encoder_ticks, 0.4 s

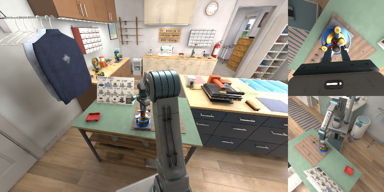R joints 5 24 -1 99 1 56 -116, 571 -51 1000, 0 0 -100, 95 32 0, 30. Torso joints 508. Base. Camera 22 123 1539, 78 -26 -57, -31 -95 0
2104,2323,2032,3179,2059,2685,732,30,508,0,0,2048

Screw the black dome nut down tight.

2081,2325,2003,3178,2076,2686,780,1,508,0,0,2048
